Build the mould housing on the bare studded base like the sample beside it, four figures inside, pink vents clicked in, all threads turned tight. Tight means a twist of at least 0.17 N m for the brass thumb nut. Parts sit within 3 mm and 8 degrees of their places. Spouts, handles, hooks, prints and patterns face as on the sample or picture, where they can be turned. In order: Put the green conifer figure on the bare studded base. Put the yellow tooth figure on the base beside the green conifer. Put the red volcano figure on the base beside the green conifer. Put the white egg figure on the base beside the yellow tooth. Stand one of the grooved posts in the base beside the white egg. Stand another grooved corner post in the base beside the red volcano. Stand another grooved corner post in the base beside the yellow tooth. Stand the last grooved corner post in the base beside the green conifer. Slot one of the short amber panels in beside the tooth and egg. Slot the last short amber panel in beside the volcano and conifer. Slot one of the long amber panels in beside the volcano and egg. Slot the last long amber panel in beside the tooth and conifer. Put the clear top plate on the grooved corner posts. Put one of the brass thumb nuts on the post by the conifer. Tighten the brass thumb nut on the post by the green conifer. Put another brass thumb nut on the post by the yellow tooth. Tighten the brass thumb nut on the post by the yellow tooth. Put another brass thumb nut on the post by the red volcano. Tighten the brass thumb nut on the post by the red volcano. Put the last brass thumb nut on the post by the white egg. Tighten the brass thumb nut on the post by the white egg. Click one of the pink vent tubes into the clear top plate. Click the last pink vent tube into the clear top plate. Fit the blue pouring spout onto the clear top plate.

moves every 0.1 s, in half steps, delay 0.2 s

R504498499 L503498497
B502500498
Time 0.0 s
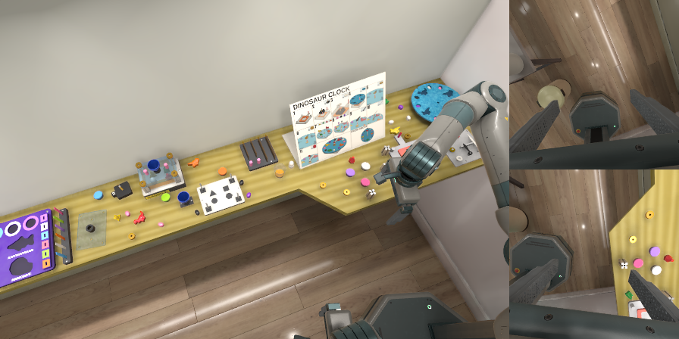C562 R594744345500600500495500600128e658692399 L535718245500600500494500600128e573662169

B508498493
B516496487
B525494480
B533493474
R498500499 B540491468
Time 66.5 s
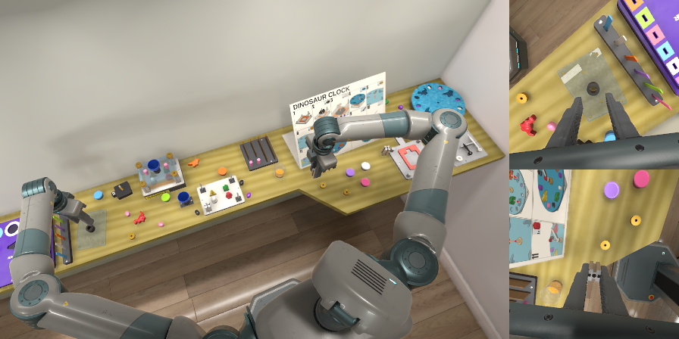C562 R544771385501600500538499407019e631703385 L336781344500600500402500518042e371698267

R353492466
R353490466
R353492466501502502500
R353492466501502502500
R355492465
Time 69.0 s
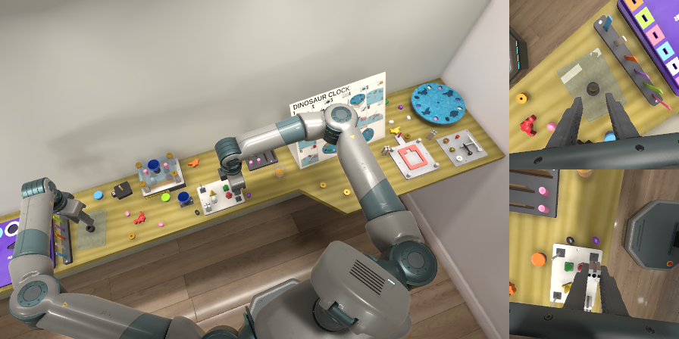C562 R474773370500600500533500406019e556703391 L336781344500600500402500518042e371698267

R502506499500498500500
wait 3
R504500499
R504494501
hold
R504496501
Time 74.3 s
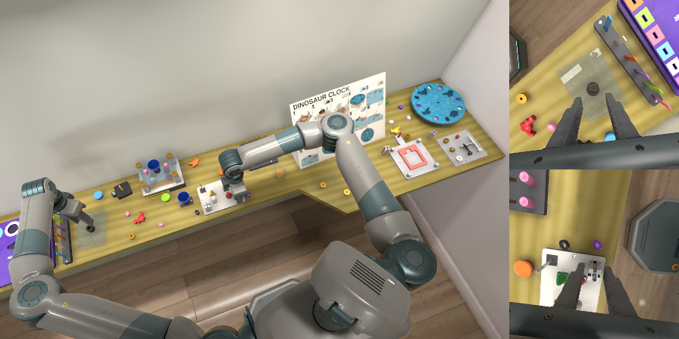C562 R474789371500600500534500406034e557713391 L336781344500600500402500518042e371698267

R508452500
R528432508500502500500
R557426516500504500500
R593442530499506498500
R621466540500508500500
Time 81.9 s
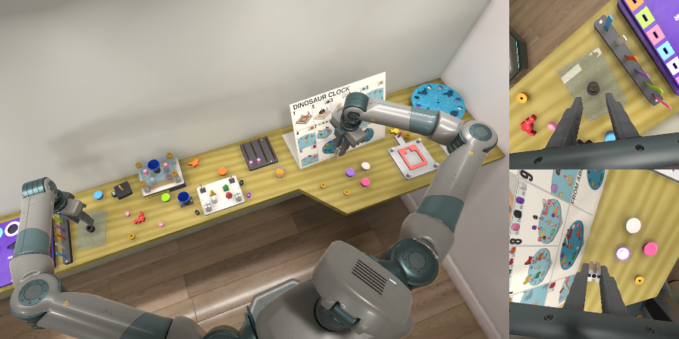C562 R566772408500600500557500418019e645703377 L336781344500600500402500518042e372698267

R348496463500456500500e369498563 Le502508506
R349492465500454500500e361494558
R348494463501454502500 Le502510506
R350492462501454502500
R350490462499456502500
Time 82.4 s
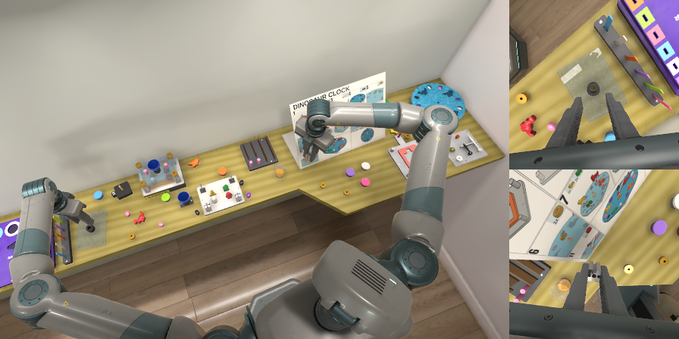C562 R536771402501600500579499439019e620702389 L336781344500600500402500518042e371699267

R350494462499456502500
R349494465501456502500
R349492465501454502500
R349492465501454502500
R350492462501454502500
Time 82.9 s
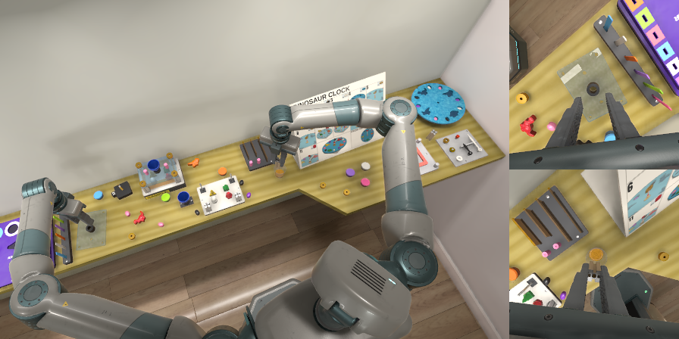C562 R507770395501600500593499464019e592701395 L336781344500600500402500518042e371698267

R350492462501456502500
R351492464501456502500
R351492464501456502500
R351494464501456502500
R348494463501454502500
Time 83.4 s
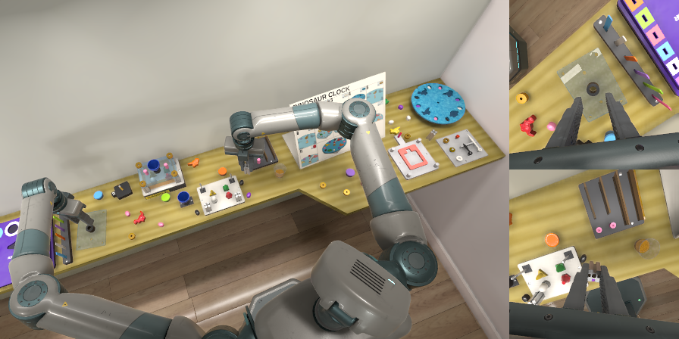C562 R478769389501600499600499493019e563701393 L336781344500600500402500518042e371698267

R350494462501454502500
R351492464501456502500
R358496466502458501500
R387508472503466503500
R421520480503476503500
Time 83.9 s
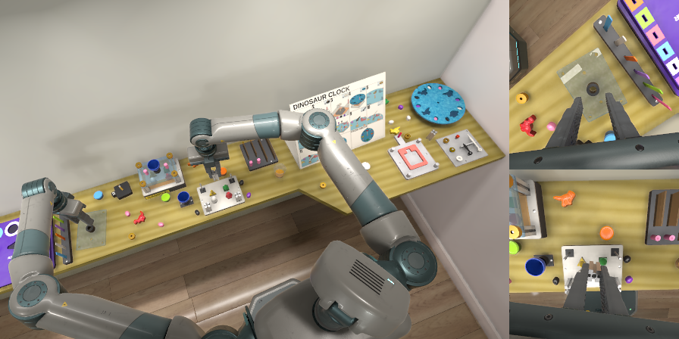C562 R452768383501600499598499520019e540701385 L336781344500600500402500518042e371698267

R459522490
R484514496501494502500
hold
hold
R501498498
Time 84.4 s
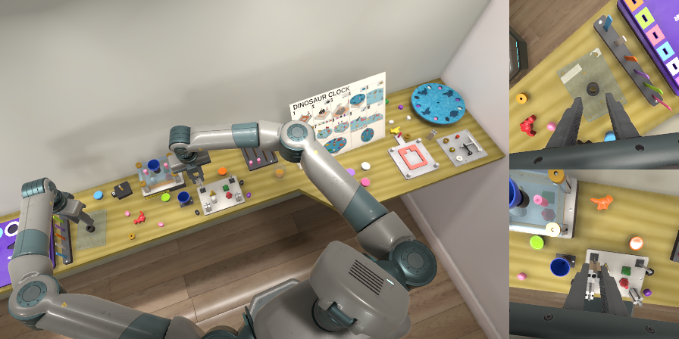C562 R438771380500600500594500533019e524703376 L336781344500600500402500518042e371698267

hold
hold
R504500499
R504504499
R504508499500498500500
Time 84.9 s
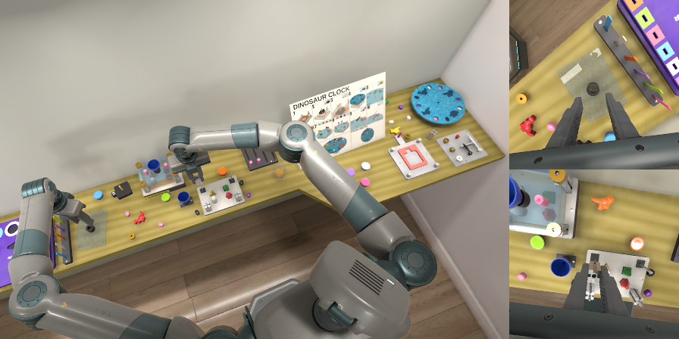C562 R438771380500600500594500533019e524703376 L336781344500600500402500518042e371698267

R503510497
R503510497
R503510497
R504508499
hold
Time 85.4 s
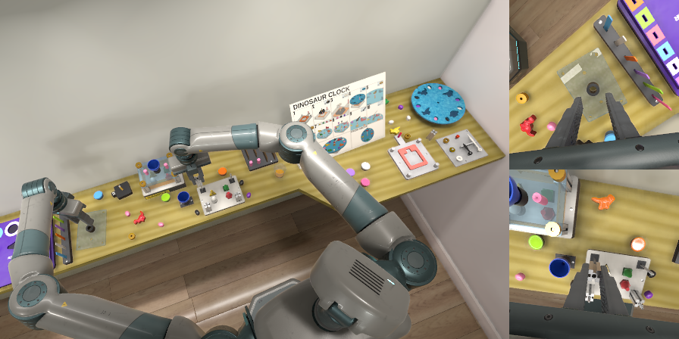C562 R438773380500600500594500534019e524704376 L336781344500600500402500518042e371698267

hold
hold
R504500499
R504494499
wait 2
R506500498
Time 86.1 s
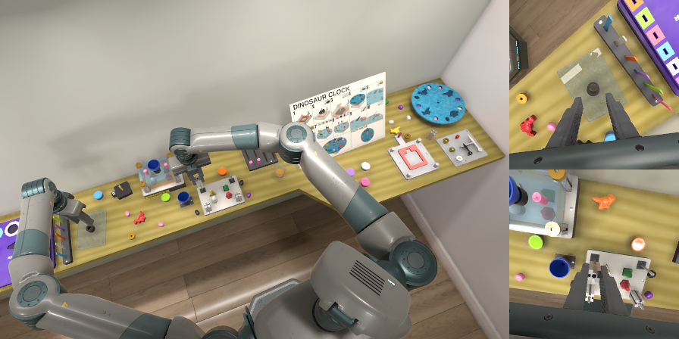C562 R438773380500600500594500534019e524704376 L336781344500600500402500518042e371698267

R506506498
R504508499
hold
hold
hold
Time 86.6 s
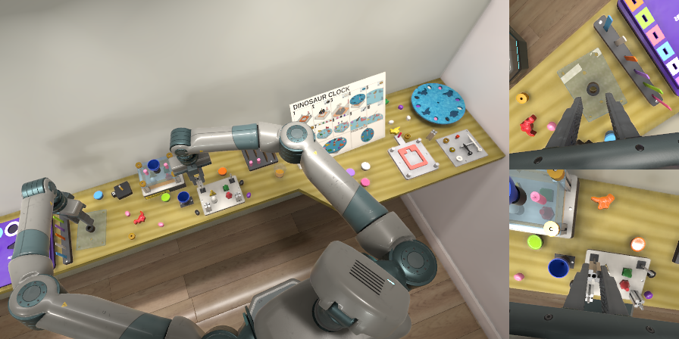C562 R439774380500600500594500534019e524704376 L336781344500600500402500518042e371698267

hold
hold
hold
R506498498
hold
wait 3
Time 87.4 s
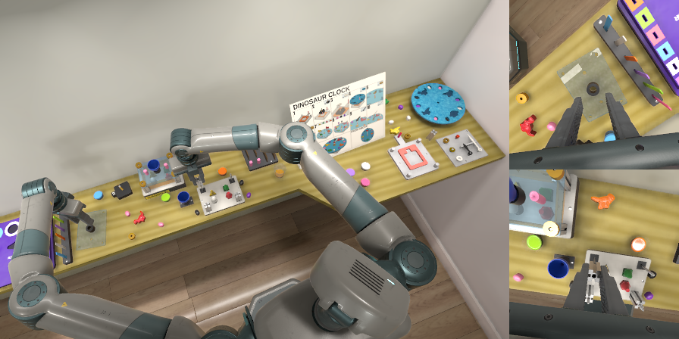C562 R439774380500600500594500534019e524705376 L336781344500600500402500518042e371698267

R504516499
R504534499
R504556499
R503566497
R503564497
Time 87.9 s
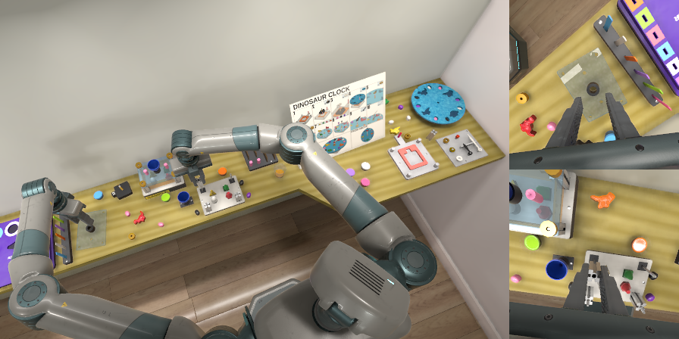C562 R439778380500600500594500534020e524707376 L336781344500600500402500518042e371698267

R502566499
R503534497
R503518497
R505514496
R504512499
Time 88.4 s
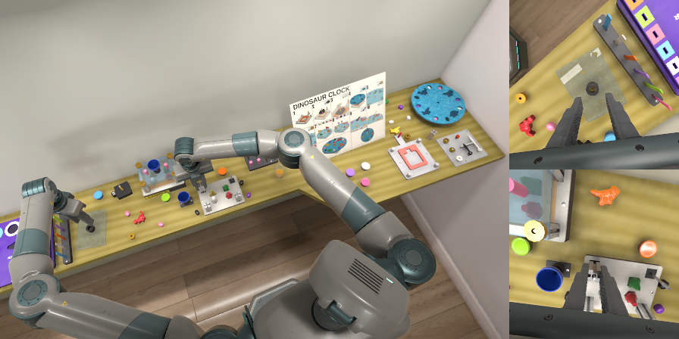C562 R439787380501600500594500534019e524712376 L336781344500600500402500518042e371698267

R504510499
hold
hold
hold
R503498497500500500515
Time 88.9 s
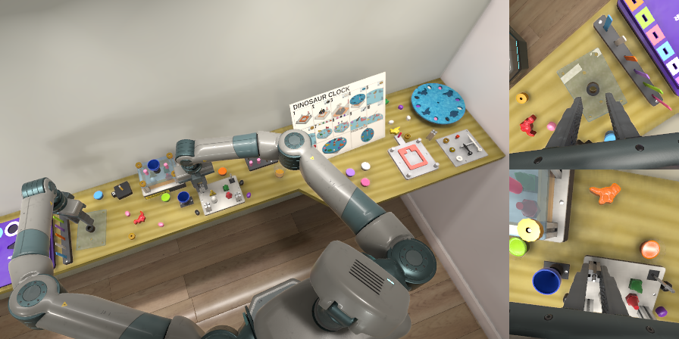C562 R439789380500600500594500534019e524713375 L336781344500600500402500518042e371698267

R503496497
hold
R502492499
R502474499
R504450501
R518418503501502502500
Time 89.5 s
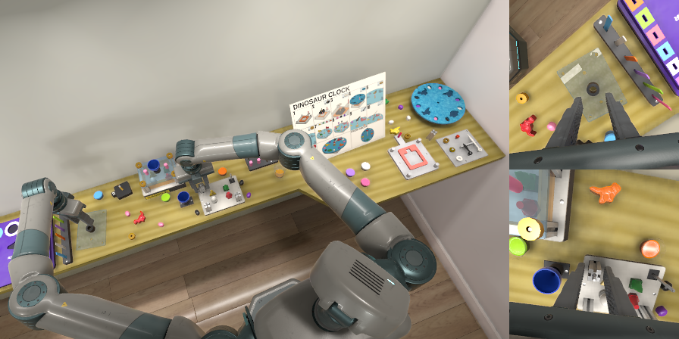C562 R439789380500600500594500534034e524713375 L336781344500600500402500518042e371698267

R533400505500504500500
R533416505
R524448503500504500500
hold
hold
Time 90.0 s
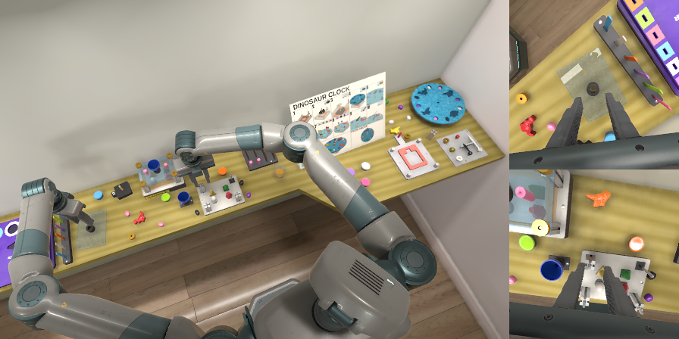C562 R442776381500600500594500533034e527705378 L336781344500600500402500518042e371698267

R502496499
hold
hold
hold
R547488509500506500500
R590480520500512500500
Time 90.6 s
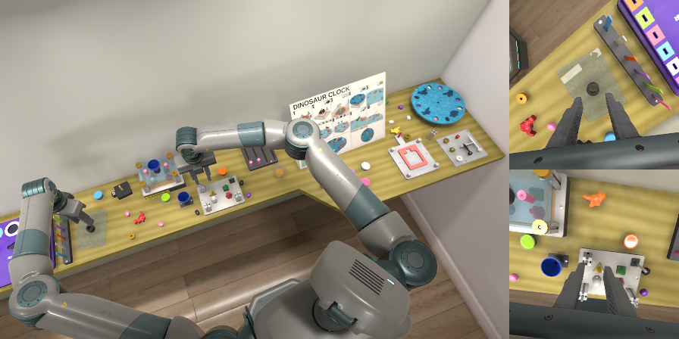C562 R443773381500600500595500532034e528704379 L336781344500600500402500518042e371698267

R629480531500518500500
R647484534498520501500
R653492535498520501500
R653496535498520501500
R653498535499522498500
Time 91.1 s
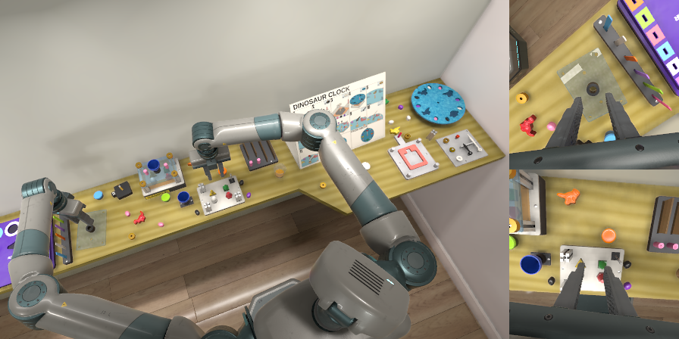C562 R460771385500600500597500523034e549702389 L336781344500600500402500518042e371698267

R653500535499522498500
R655500536499522498500
R655498536499522498500
R655498536499522498500
R653498535498522499500e640498499
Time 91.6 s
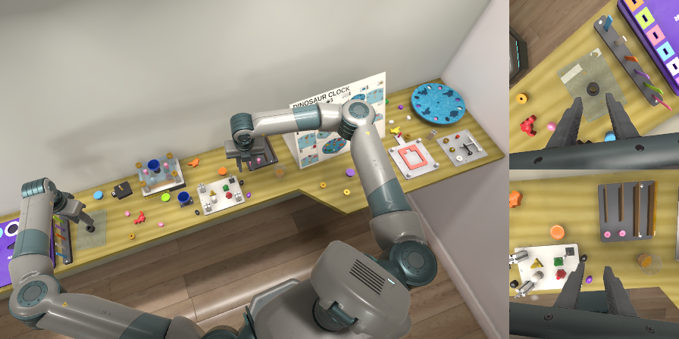C562 R489771392499600501600501509034e578703395 L336781344500600500402500518042e371698267

R653498535498520499500e644498491
R651498535499520498500e641494484
R653498535500520500500
R653500535500522500500
R651498535500522500500
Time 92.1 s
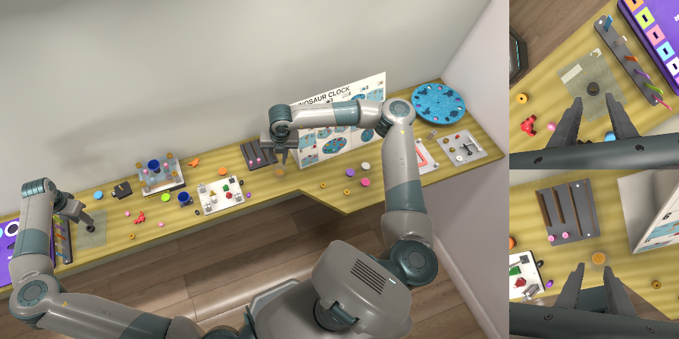C562 R518771399500600500600500496034e606702393 L336781344500600500402500518042e371698267

R651498535499522498500
R651500535499522498500
R653500535499522498500
R653500535500522500500e614502442
R653498535500520500500e608496437
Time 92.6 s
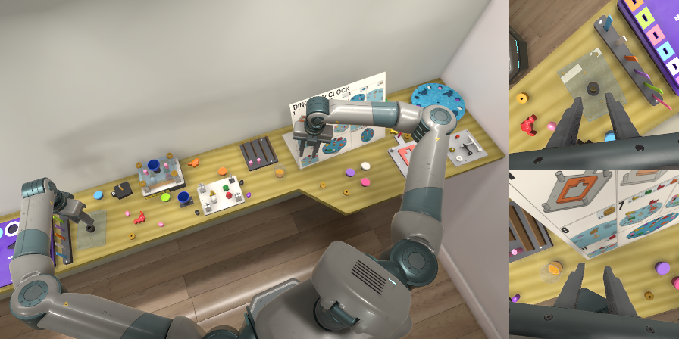C562 R546771406500600500598500481034e632703384 L336781344500600500402500518042e371698267

R651498535500520500500
R651498535499520498500
R651498535499522498500
R651498535499522498500
R651498535502522499500
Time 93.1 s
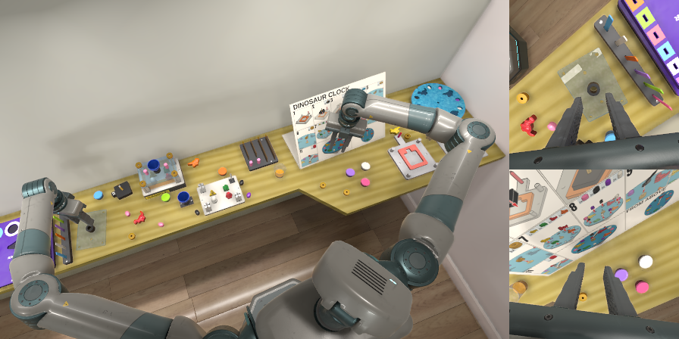C562 R575771413500600500595500468034e652703371 L337781344500600500402500518042e371698267

R651498535502522499500
R651498535502522499500
R651500535500522500500
R651500535499522498500
R651498535499520498500
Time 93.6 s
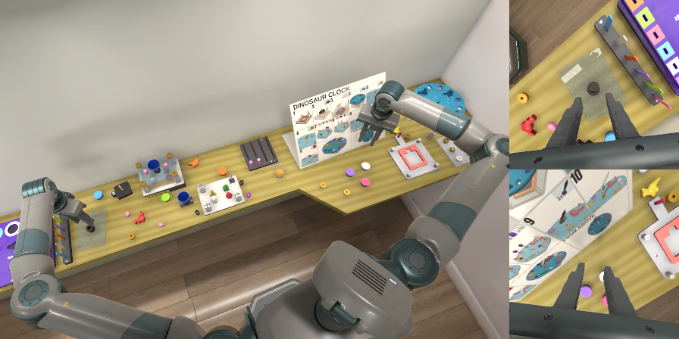C562 R604771420499600500589500454034e666705359 L337781344500600500402500518042e371698267

R651498535501520498500
R650498533502522499500
R650498533502522499500
R650498533502522499500
R651498535501522498500e506494492 Le502504508
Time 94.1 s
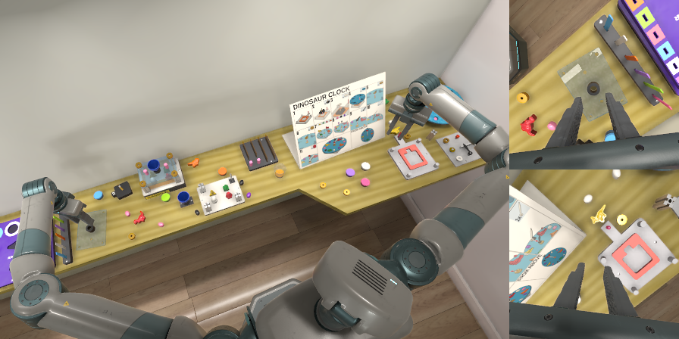C562 R630771427500600500583500444034e671705352 L337781344500600500402500518042e371698267

R649500536501522498500
R647504534501520498500
R640512532501520498500
R610526525501516498500
R577538518
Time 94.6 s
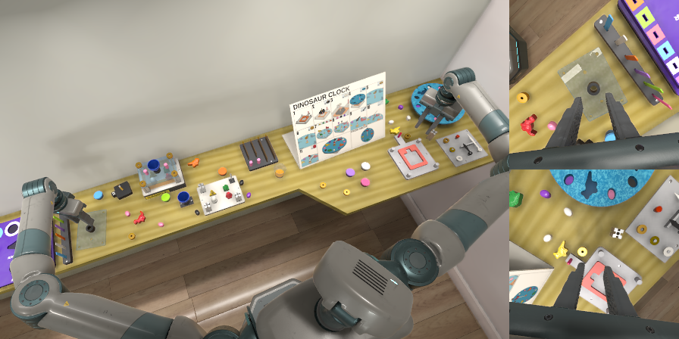C562 R659771433499600500573500432034e673705349 L337781344500600500402500518042e371698267

R542532508
R520520502
hold
hold
R499498498
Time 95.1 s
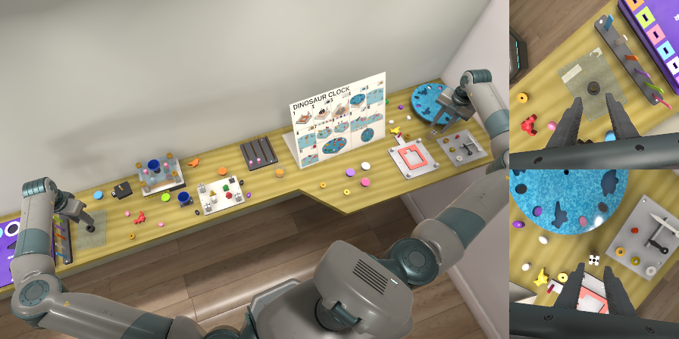C562 R674777437500600500569500427034e672706351 L337781344500600500402500518042e371698267

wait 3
R498498499
R495496497
hold
R495496497
R498498499
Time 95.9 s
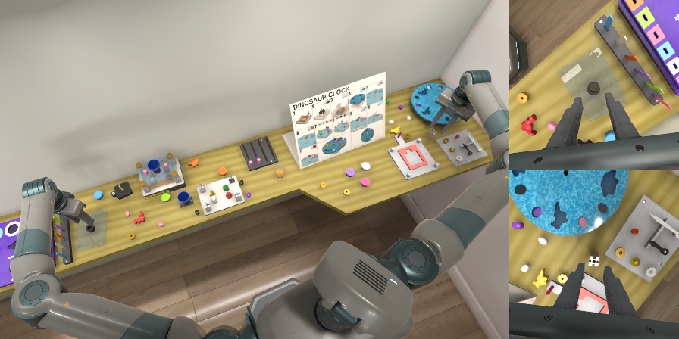C562 R674777437500600500569500427034e672706351 L337781344500600500402500518042e371698267

hold
R499498498
hold
R502506499
R508522506
R511542509501502502500
R511560507
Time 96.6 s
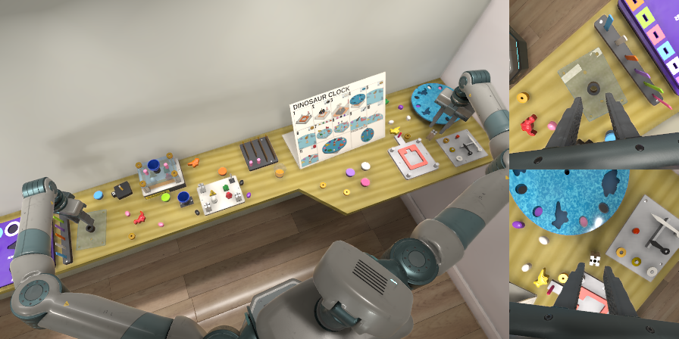C562 R674778437500600500569500427034e671706352 L337781344500600500402500518042e371698267

R507564502
R504556499
R501540498
hold
hold
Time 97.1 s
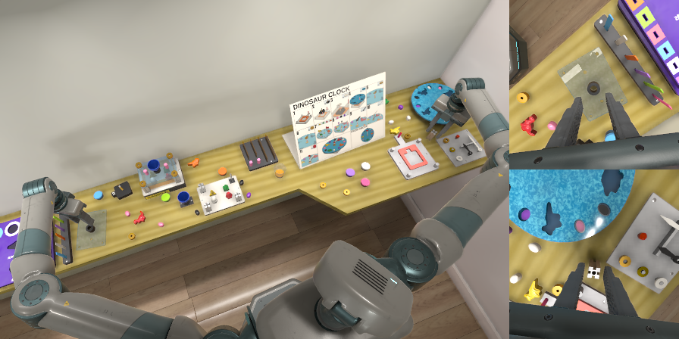C562 R675789439499600500568500427034e669709354 L337781344500600500402500518042e371698267

hold
hold
hold
R498498499500500500466
hold
hold
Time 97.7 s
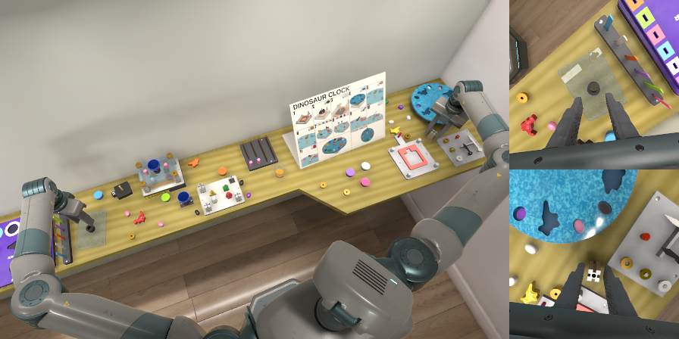C562 R675791439499600500568501427029e669709354 L337781344500600500402500518042e371698267

R499496498
R501494498
R501488498
R501468498
R494444495
R470422490
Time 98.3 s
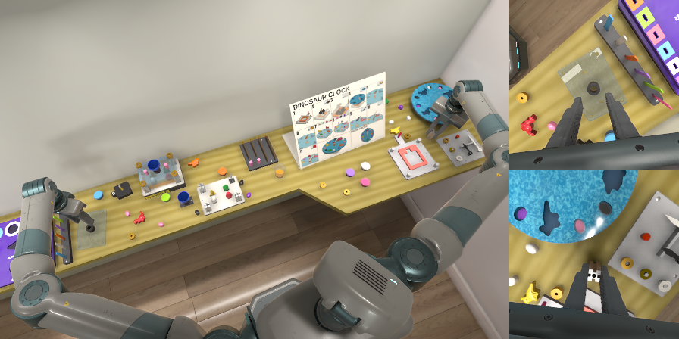C562 R675790439499600500568500427019e669709354 L337781344500600500402500518042e371698267

R436410482500502500500
R402420474499506498500
R377440467500508500500
R359464464500508500500e503488495 Le502504508
R352478462498508501500
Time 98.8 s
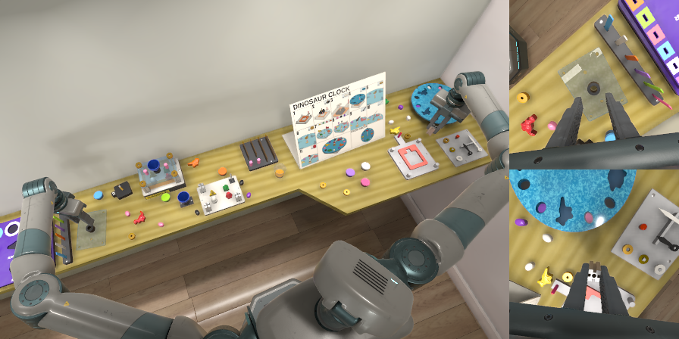C562 R666776437500600501567500426019e672706351 L337781344500600500402500518042e371698267

R350488460499508502500
R347492459499508502500
R347494459499508502500
R347494459499508502500
R347494459499508502500
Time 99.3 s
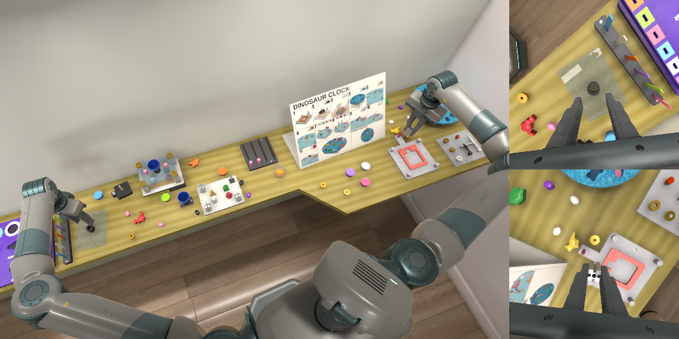C562 R641773431501600501563500422019e672705351 L337781344500600500402500518042e371699267

R347494459498510501500e458494548 Le502500508
R347494459498508501500
R348494461498508501500
R348492461501508502500
R348494461501508502500
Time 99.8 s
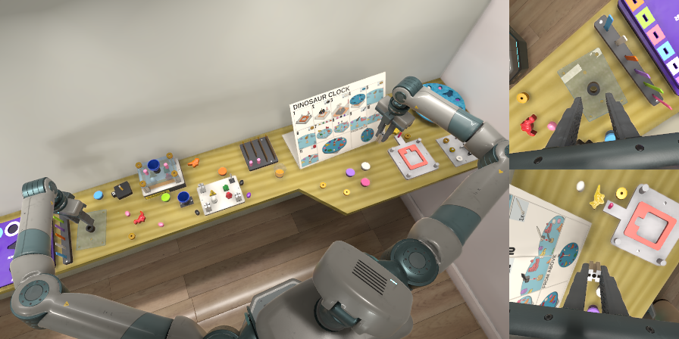C562 R611772424500600500558500419019e666704358 L337781344500600500402500518042e371698267

R350494460501508502500
R350494460499508502500e415494570
R350494460498508501500e409490570
R348492461500510500500 Le502498512
R350492460500510500500
